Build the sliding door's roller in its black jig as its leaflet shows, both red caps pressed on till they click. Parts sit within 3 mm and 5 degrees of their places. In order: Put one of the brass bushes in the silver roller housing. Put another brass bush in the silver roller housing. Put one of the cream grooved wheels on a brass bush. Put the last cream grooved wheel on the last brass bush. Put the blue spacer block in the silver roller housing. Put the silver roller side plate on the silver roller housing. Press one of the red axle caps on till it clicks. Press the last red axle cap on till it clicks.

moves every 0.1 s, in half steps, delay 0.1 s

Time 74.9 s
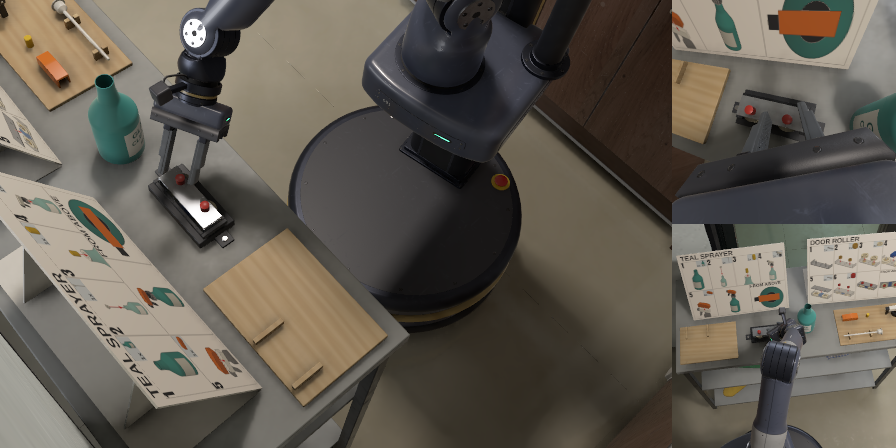C562 R459770412479578441405499533040e518656465

R500422500
R502426501
R502444501
R500464500
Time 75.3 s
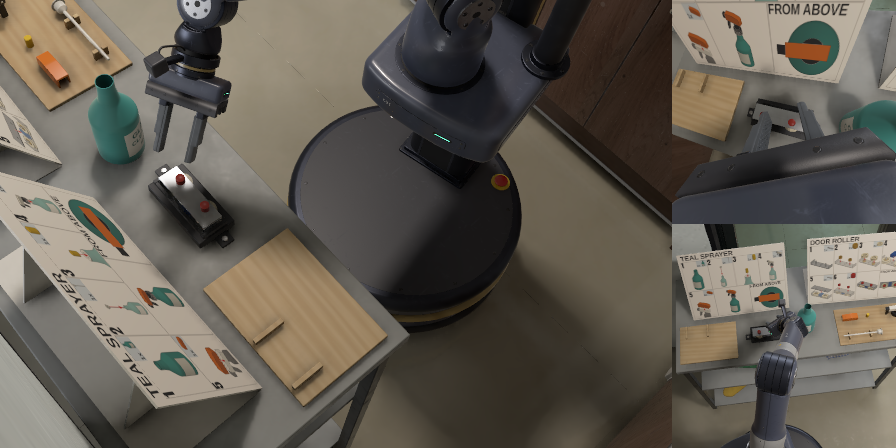C562 R459754412479578441406499533040e528650468

R500482500
hold
hold
hold
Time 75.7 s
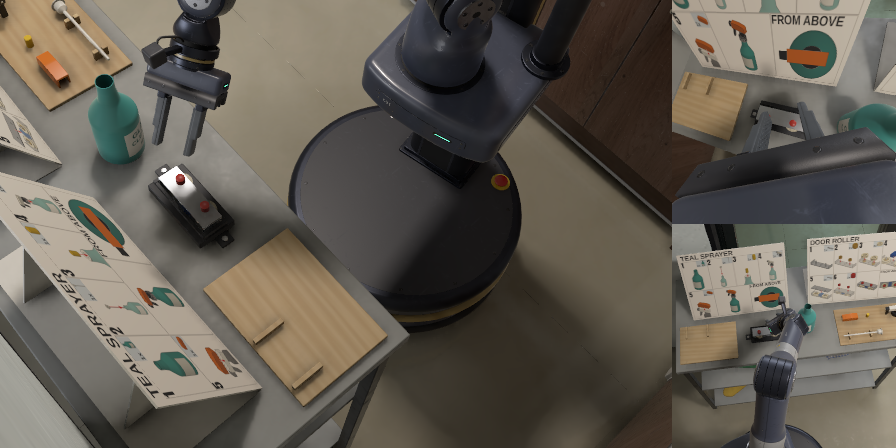C562 R459751412479578441406499533040e531648469

hold
hold
R500500500
hold
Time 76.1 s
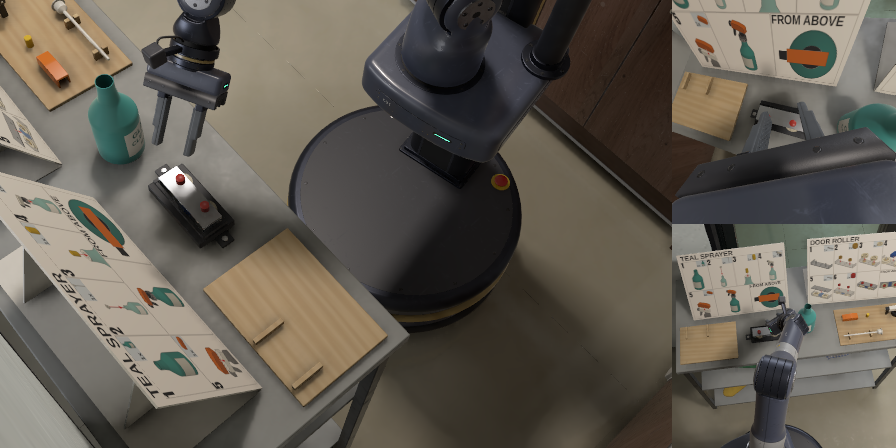C562 R459751412479578441406499533040e531648469

hold
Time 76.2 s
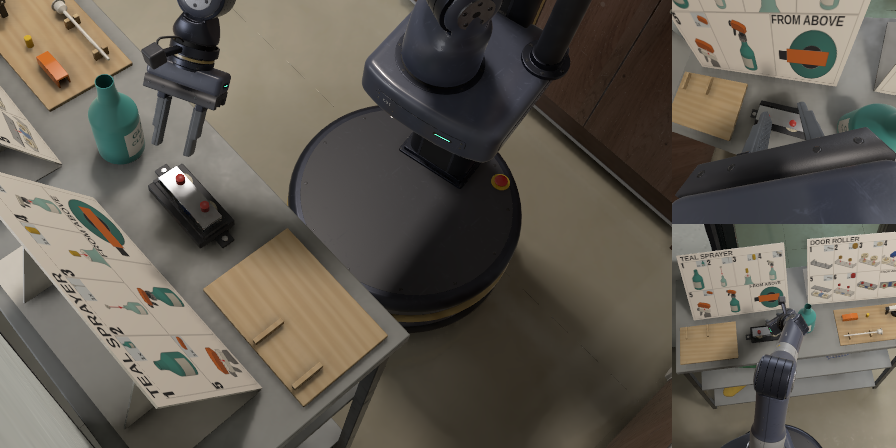C562 R459751412479578441406499533040e531648469

hold
hold
hold
hold
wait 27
done
